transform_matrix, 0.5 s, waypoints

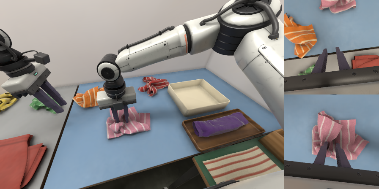R 431 -5 43, 0 0 -100, 0 -100 0, 28. L 511 230 118, 0 -14 -99, -100 2 -1, 30. Base. Head -15 42. Camera 151 -22 438, 72 -19 -67, -26 -97 0
right matrix: 1.000 -0.004 0.001 0.431 -0.004 -1.000 0.002 -0.005 0.001 -0.002 -1.000 0.043; gripper: 0.028
left matrix: -0.022 -1.000 0.003 0.511 -0.990 0.022 -0.137 0.230 0.137 -0.006 -0.991 0.118; gripper: 0.030
base: 0.000 0.000 0.000
head: -0.263 0.732

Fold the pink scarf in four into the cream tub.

right matrix: 0.990 0.139 -0.005 0.444 0.139 -0.990 -0.001 -0.046 -0.005 0.000 -1.000 0.084
head: -0.264 0.732
